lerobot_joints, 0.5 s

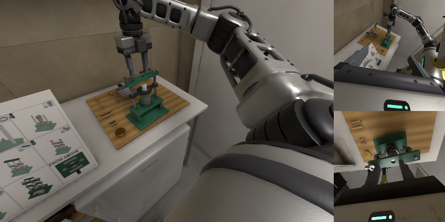R joints 104 45 -87 78 -83 104 32, 509 -276 259, 0 0 -100, 5 -100 0, 52. L joints 108 59 -42 90 -48 94 -12, 357 215 558, 25 -83 -49, -96 -29 0, 110. Torso joints 467. Base. Head -42 43. Camera 102 -56 465, 54 -49 -68, -67 -74 0
{"right_j1.pos": 103.7, "right_j2.pos": 44.9, "right_j3.pos": -87.0, "right_j4.pos": 78.4, "right_j5.pos": -82.8, "right_j6.pos": 104.3, "right_j7.pos": 31.7, "right_grip.pos": 47, "left_j1.pos": 107.9, "left_j2.pos": 59.3, "left_j3.pos": -42.4, "left_j4.pos": 90.4, "left_j5.pos": -47.9, "left_j6.pos": 93.5, "left_j7.pos": -11.7, "left_grip.pos": 100, "t1.pos": 466.6, "forward.pos": 0.0, "left.pos": 0.0, "turn_left.pos": 0.0, "pan.pos": -41.9, "tilt.pos": 42.9}

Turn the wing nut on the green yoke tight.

{"right_j1.pos": 103.4, "right_j2.pos": 42.5, "right_j3.pos": -86.3, "right_j4.pos": 82.0, "right_j5.pos": -81.6, "right_j6.pos": 104.3, "right_j7.pos": 37.9, "right_grip.pos": 47, "left_j1.pos": 107.8, "left_j2.pos": 59.4, "left_j3.pos": -42.4, "left_j4.pos": 90.3, "left_j5.pos": -47.9, "left_j6.pos": 93.6, "left_j7.pos": -11.8, "left_grip.pos": 100, "t1.pos": 466.6, "forward.pos": -0.1, "left.pos": 0.1, "turn_left.pos": 0.0, "pan.pos": -41.9, "tilt.pos": 42.9}
